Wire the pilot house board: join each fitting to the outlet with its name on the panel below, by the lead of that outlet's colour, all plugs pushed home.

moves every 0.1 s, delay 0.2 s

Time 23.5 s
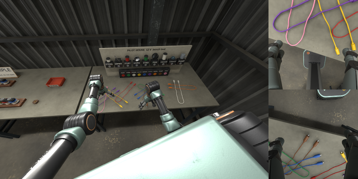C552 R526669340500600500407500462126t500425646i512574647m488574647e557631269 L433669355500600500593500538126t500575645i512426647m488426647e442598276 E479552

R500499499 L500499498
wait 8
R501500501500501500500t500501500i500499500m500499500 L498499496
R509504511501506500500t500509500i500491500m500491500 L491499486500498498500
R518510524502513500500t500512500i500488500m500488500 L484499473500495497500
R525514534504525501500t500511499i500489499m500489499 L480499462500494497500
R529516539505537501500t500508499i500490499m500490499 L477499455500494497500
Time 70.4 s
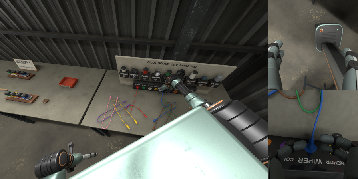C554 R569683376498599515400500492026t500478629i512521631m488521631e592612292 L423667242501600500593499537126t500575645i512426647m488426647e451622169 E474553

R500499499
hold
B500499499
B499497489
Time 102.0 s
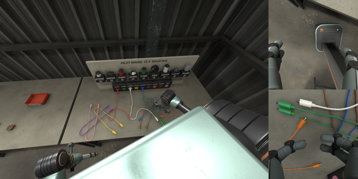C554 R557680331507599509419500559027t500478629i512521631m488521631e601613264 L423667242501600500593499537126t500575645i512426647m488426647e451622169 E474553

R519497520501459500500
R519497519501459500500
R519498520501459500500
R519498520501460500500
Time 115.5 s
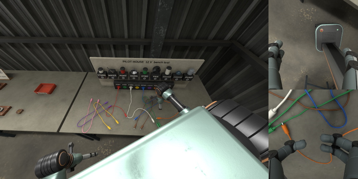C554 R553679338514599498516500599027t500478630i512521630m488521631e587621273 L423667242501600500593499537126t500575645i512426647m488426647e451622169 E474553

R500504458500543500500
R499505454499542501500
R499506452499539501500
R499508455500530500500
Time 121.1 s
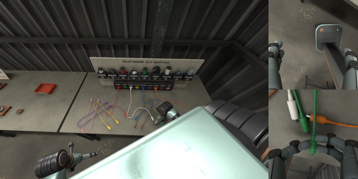C554 R552694305506599488591500542007t500487628i512511630m488511630e592618248 L423667242501600500593499537126t500575645i512426647m488426647e451622170 E474553

R500489500500497500500
R500479499500493500500
R500475495500483500500
R499477490500473500500
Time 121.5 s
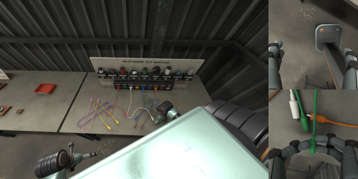C554 R552691305506599489589500545007t500487628i512511630m488511630e593618248 L423667242501600500593499537126t500575645i512426647m488426647e451622170 E474553

R499485485500471500500
R499493481500473500500
R499497481500478500500
R499499483500484500500
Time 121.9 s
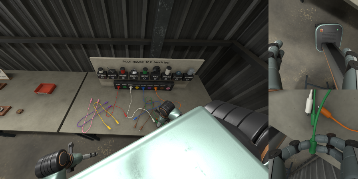C554 R552683300510599492567500574007t500487628i512511630m488511630e596615245 L423667242501600500593499537126t500575645i512426647m488426647e451622169 E474553

R499499490499491500500
hold
hold
hold
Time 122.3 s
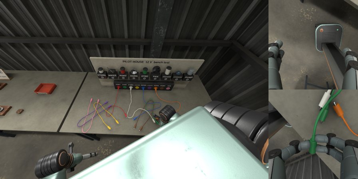C554 R552682295511599493551500586007t500487628i512511630m488511630e594614237 L423667243501600500593499537126t500575645i512426647m488426647e451622170 E474553

R500500500
hold
B501501504
B503505516
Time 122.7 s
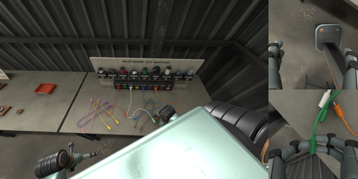C554 R552683295511599493551500586007t500487628i512511630m488511630e594614237 L423667242501600500593499537126t500575645i512426647m488426647e451622170 E474553

B507511533
B510516548
B513520559
B514522566
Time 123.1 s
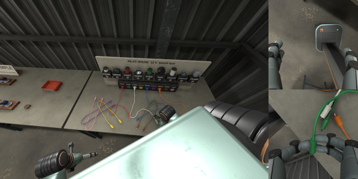C554 R551683295511599493551500586007t500487628i512511630m488511630e593614236 L422667243501600500593499537126t500575645i512426647m488426647e449622171 E474553

B514523567
B513522565
B511518554
B508513542
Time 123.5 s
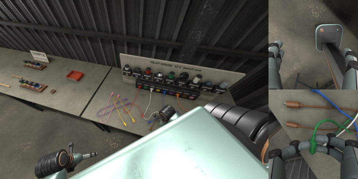C554 R552683295511599493551500586007t500487628i512511630m488511630e596614234 L423667242501600500593499537126t500575645i512426647m488426647e452622170 E474553

B505508525
R502500499501500501500
hold
hold
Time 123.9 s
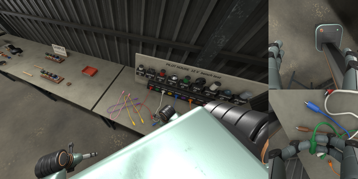C554 R552682295512599493551500586007t500487628i512511630m488511630e595615237 L424667243502600500593498537126t500575645i512426647m488426647e452622170 E474553

hold
hold
hold
hold
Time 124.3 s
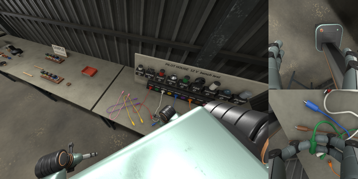C554 R552683295511599494551500586007t500487628i512511630m488511630e593614237 L423667242501600500593499537126t500575645i512426647m488426647e450622170 E474553

hold
R493498512500497500500
R485497525500492500500
R477495538500484500500
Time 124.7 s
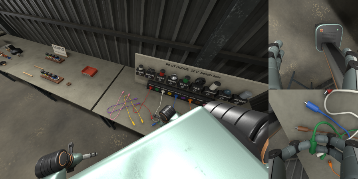C554 R552683295511599494551500586007t500487628i512511630m488511630e594614237 L423667243501600500593499537126t500575645i512426647m488426647e451622170 E474553

R472494546500476500500
R470493550501469501500
R471493551501463501500
R479494548500462500500
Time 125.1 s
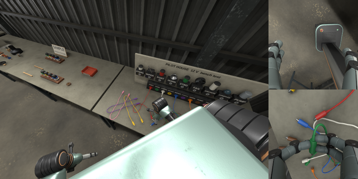C554 R541681312512599497525500597007t500487628i512511630m488511630e580624245 L423667242501600500593499537126t500575645i512426647m488426647e451622170 E474553

R489494548500460500500
R503496549500460501500
R516498548500461501500
R522499550500460501500t500518488i500484490m500484491
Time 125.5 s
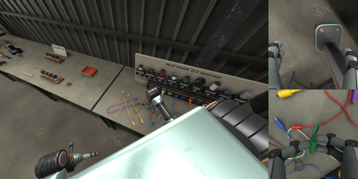C554 R534678333511599503469500595007t500487628i512511630m488511630e567630261 L423667242501600500593499537126t500575645i512426647m488426647e452622170 E474553

R523500551500460501500
R523502551500462501500t500519486i500483489m500483490
R523506552500464501500t500518487i500484490
R519517544500471501500t500520485i500482488m500482489
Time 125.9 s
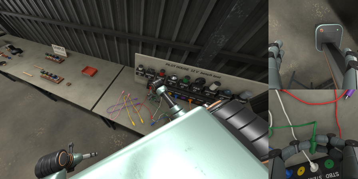C554 R542679355507600508422500563007t500487628i512511630m488511630e575626279 L423667242501600500593499537126t500575645i512426647m488426647e451622169 E474553

R515527535501478500500t500522483i500480487m500480488
R511528525501486500500t500523482i500479486m500479487
R507521516
R503511507t500524482
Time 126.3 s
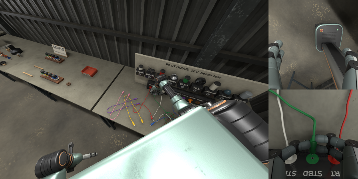C554 R550688374502600509404500528006t500487628i512510630m488511630e574621292 L423667242501600500593499537126t500575645i512426647m488426647e451622169 E474553

hold
hold
hold
hold
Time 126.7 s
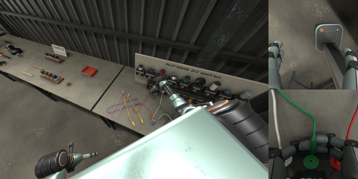C554 R551692377502600509403500526006t500488629i512511631m488511630e571620296 L423667242501600500593499537126t500575645i512426647m488426647e451622169 E474553

hold
R502498504
R505498508
R505498510499500500500
R504499508
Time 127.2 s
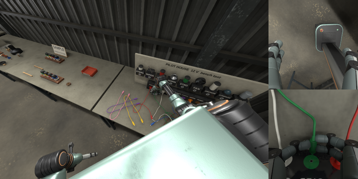C554 R551692378502600509403500526006t500488629i512511631m488511630e571620297 L423667242501600500593499537126t500575645i512426647m488426647e451622169 E474553

R503498507
R503498507501500500500
R503498507502500499500
R503498507503500499500
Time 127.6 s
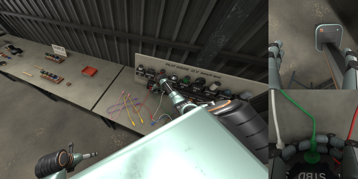C554 R553692381502600508403500526006t500488629i512511631m488511630e570618301 L423667242501600500593499537126t500575645i512426647m488426647e451622169 E474553

R504497508504500499500
R505496510504500499500
R504496510503500499500t500524481m500478486
R504496510
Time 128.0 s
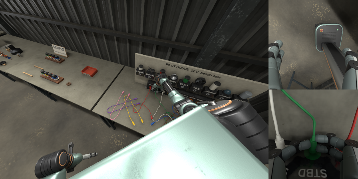C554 R554692384503599511403500526006t500488629i512511631m488511631e569617302 L423667242501600500593499537126t500575645i512426647m488426647e451622170 E474553

hold
hold
R502497506
R501497502
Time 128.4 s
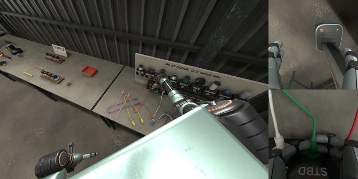C554 R555692386504599512404500526006t500488629i512511631m488511631e569617304 L423667243501600500593498537126t500575645i512426647m488426647e452622170 E474553

R500498500
R500499498501500500500
hold
hold
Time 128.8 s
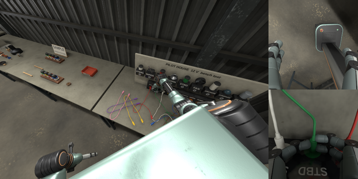C554 R554692385504599513404500526006t500488629i512511631m488511631e569618301 L423667242501600500593499537126t500575645i512426647m488426647e451622169 E474553

Rt500522483i500480487m500480487
Rt500519486i500483489m500482489
R500498498t500518487i500483490m500483490
R500498497
hold
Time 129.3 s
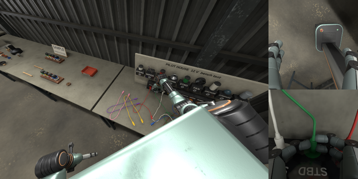C554 R554692385504599514404500526006t500487629i512511631m488511631e570618301 L423667242501600500593499537126t500575645i512426647m488426647e451622169 E474553

Rt500521484i500481488m500481488
Rt500523482i500480486m500479486
Rt500525480i500478485m500477485
Rt500522483i500480487m500480487
Rt500511491i500492493m500491493
Rt500496498i500505498m500505498
Rt500490501i500510499m500510499
Rt500489502i500511500m500511500
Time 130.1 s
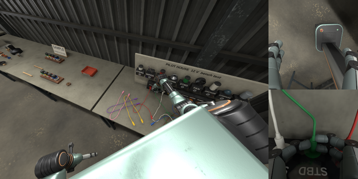C554 R554692384504599514403500526007t500487629i512511631m488511631e570618300 L423667242501600500593499537126t500575645i512426647m488426647e451622169 E474553

Rt500493501i500508501m500507501
Rt500498500i500503501m500502501
Ri500500501
R498493496
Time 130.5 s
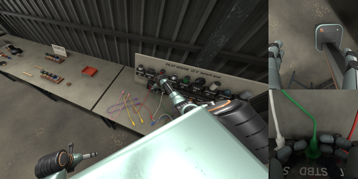C554 R554691384504599514404500526027t500477630i512521630m488521630e570618300 L423667242501600500593499537126t500575645i512426647m488426647e451622169 E474553

R495481489i500499500
R488472480500506500500
R476468473500515500500
R461474474500525500500
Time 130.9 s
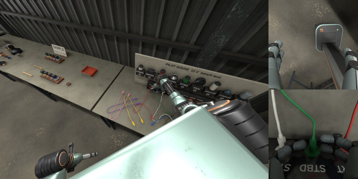C554 R553688382504599514404500526027t500477630i512521631m488521631e572619298 L423667242501600500593499537126t500575645i512426647m488426647e451622169 E474553

R448486481500533500500
R440495487500538500500
R437499489500539499500
R439499489500535499500
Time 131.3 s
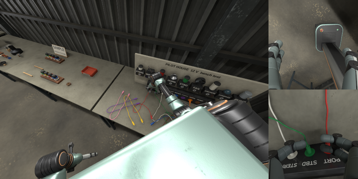C554 R538678373508599512418500557027t500477630i512521631m488521631e565623293 L423667243501600500593499537126t500575645i512426647m488426647e451622170 E474553

R443499489500530500500
R453501490500521500500
R465505492500510500500
R478505495
